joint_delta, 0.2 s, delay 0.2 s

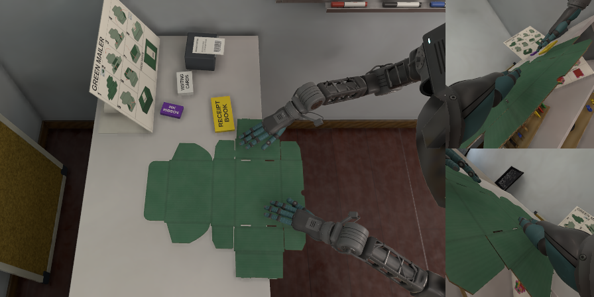R joints 0 26 -14 122 27 -59 0, 510 -158 781, 27 13 -95, 85 43 30, 28, tips 55 104 74, 27 143 97, 3 151 104, -18 144 99. L joints -15 24 -14 133 18 -50 3, 443 132 779, 35 -18 -92, -83 40 -39, 28, tips 55 -104 75, 27 -143 98, 5 -151 105, -17 -144 98. Torso joints 246. Base. Camera 662 544 2147, 0 -44 -90, -100 0 0

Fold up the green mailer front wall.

R668430406404487378509501t500500500i499500500m501502498r500503496 L415556513519562715456502i500499499m500498498r500500500 B500500500
